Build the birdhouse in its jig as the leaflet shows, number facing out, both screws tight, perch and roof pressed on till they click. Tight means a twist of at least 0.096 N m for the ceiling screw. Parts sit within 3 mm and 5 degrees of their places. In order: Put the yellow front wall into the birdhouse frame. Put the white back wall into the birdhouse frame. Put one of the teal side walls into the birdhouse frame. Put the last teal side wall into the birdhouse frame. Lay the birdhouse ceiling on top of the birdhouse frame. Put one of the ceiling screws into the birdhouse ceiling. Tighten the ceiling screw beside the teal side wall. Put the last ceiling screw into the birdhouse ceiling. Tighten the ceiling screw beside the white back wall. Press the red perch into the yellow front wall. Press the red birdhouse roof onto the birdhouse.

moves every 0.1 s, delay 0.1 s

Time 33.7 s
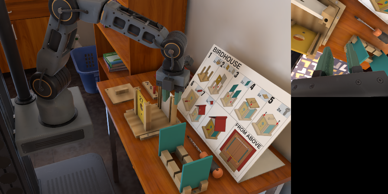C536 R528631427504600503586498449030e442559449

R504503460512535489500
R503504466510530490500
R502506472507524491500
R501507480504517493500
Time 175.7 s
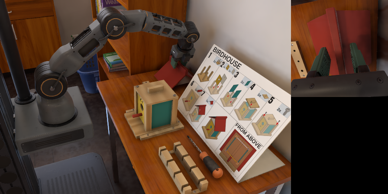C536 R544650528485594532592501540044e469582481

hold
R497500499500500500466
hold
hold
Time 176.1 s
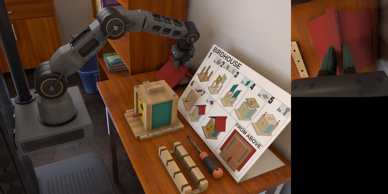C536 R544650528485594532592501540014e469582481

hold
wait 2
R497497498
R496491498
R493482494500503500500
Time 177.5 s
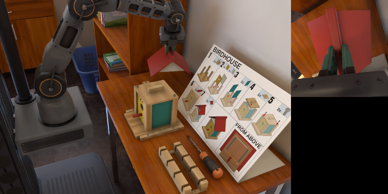C536 R530622512498594535600500507014e447561469

R486471461500526500500
R489472458500528500500
R490474457500529500500
R490478456500529500500
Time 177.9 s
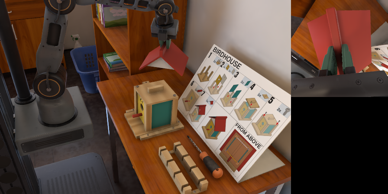C536 R525610495511594534594500467014e432555462

R490482455500528500500
R489488454499527500500
R488493453499526500500
R488499453500523500500
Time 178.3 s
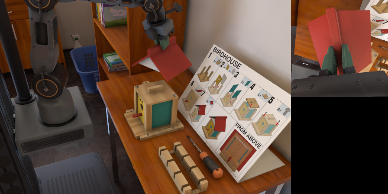C536 R521603476524594526573500431014e419552459

R488505454500522500500
R489510458499519500500
R490513464499516500500
R492515471500512500500
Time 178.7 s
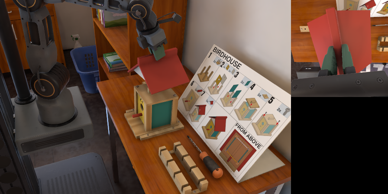C536 R516606458531594517548500412014e412552458

R494514480500508500500
R496513488500505500500
R497511494
R498507497
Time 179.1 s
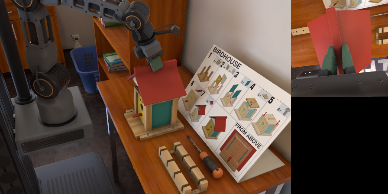C536 R515612451533594513538500407014e410552458

R498504499
R498502499
hold
hold
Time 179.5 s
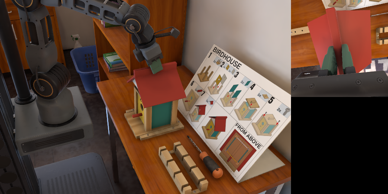C536 R515613451533594513538500408014e410552458

hold
hold
R498500498
hold
R498500498
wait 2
R499501498500501500500
R499503498
R499505499
R499505499
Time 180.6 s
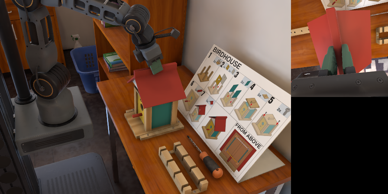C536 R515614450533594513537500407014e411552458

R499505498500500501500
R499506498
R499506498
R499506498
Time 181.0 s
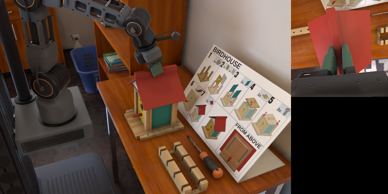C536 R515616450532594513537500407014e412552458

R499505498
R498505498
R498504498
R499504498
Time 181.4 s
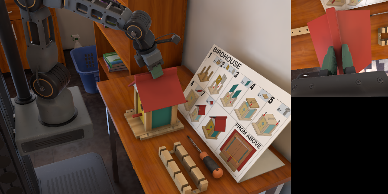C536 R515618450532594513537500407014e412552458

R499505498
R499507498
R499508498
R499510498
R499511498
R499512498
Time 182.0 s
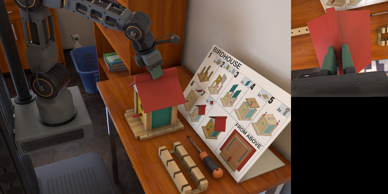C536 R515619450532594513537500407014e413552458

R499501499
hold
hold
hold
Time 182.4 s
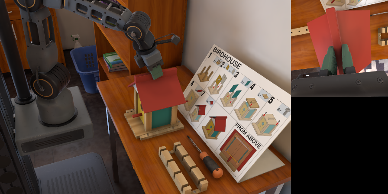C536 R515619450532594513537500407014e412552458

hold
hold
R499501498500500500530
hold
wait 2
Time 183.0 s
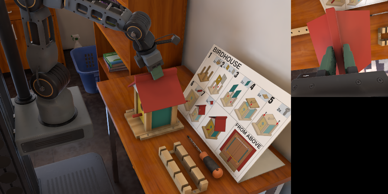C536 R515619450532594513537500407023e413552458

hold
R498501498
hold
hold
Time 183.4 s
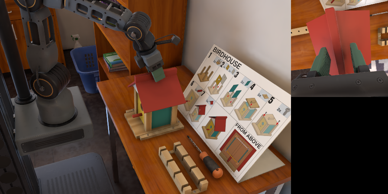C536 R515619450532594513537500407044e413552458

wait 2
R497497498
R495492498
R491486496
R487481494
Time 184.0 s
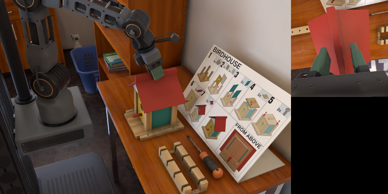C536 R514616450532594513537500407044e411552458

R481476491
R475473489
R473476488
R475481489
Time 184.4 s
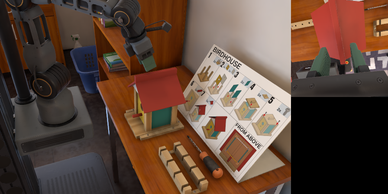C536 R506605447533594513537499407044e403552460

R482488491
R488493494
R493497496
hold
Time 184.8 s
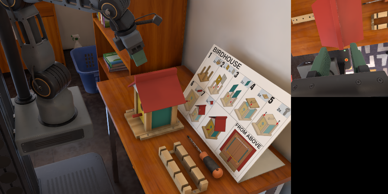C536 R499600444533594513537500407044e397553463

hold
hold
hold
hold
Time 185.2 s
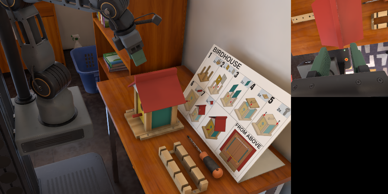C536 R499600444532594513537500407044e397553463

hold
hold
hold
hold
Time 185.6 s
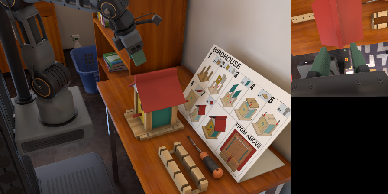C536 R499600444532594513537500407044e397553463

done
